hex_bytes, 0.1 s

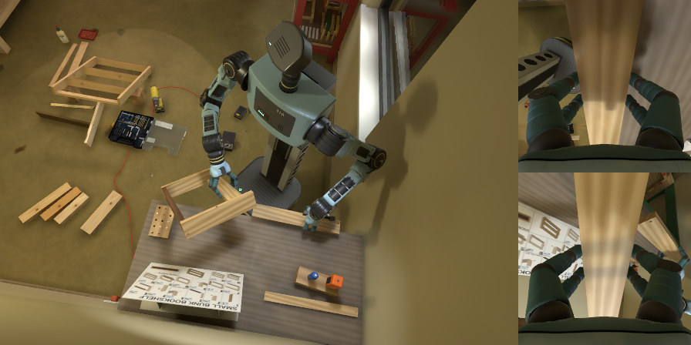R -44 1221 449, 27 71 -65, 86 13 49, 56, tips 19 -33 130, 19 39 131, -19 37 131, -19 -35 131. L 348 1371 360, 0 100 1, -20 1 -98, 56, tips 19 35 130, 19 -37 131, -19 -37 131, -19 36 131. Base. Camera 1441, 7 91 40, 100 -8 0

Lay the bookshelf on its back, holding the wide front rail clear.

800800800800800800A198008008008008008008008008008008008007F67F9805800800800A11800800800800800800800800800800800800800800800
